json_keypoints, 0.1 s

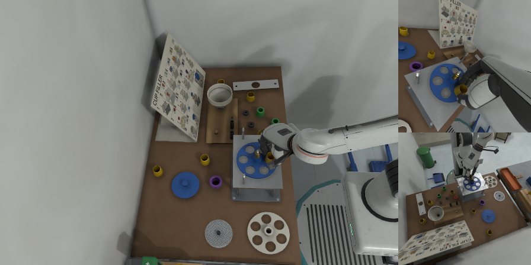R 476 -97 170, 1 2 -100, 44 -90 -1, 34, tips 21 39 177, 34 94 178, 9 94 178, -14 61 79, -31 59 72. Base. Camera 596 445 1173, 13 -53 -84, -99 -8 -10
{"arm": {"points": [474.3, -99.3, 290.0, 464.0, -72.8, 170.4, 487.5, -121.0, 169.7], "thumb": [21.0, 39.4, 176.8], "index": [33.9, 94.2, 178.2], "middle": [9.1, 94.4, 177.6], "ring": [-14.3, 61.1, 79.5], "little": [-31.1, 59.2, 72.0]}, "base": [0.0, 0.0, 0.000]}

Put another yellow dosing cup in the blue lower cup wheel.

{"arm": {"points": [474.4, -99.3, 290.1, 463.4, -71.3, 170.5, 488.4, -122.5, 169.8], "thumb": [21.1, 37.2, 176.8], "index": [33.9, 95.8, 178.2], "middle": [9.1, 95.0, 177.5], "ring": [-14.3, 61.1, 84.4], "little": [-31.1, 58.2, 74.1]}}
